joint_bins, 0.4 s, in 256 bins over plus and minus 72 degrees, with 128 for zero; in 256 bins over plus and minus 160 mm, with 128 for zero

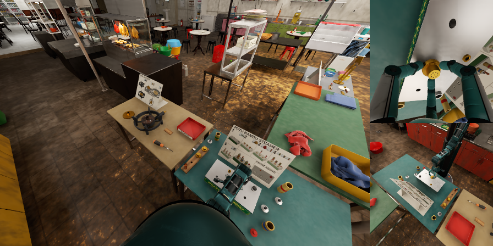R joints 42 19 70 1 -110 1, 385 -274 116, 23 -21 -95, 69 -65 32, 41, tips 0 -29 153, 25 14 152, -25 14 152. Torso joints 835. Base. Camera 110 5 971, 69 4 -72, 6 -100 0

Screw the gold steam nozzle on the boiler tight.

130 130 125 99 145 36 70 128 128 128 128 128 128 128 128 128 128 128 128 128
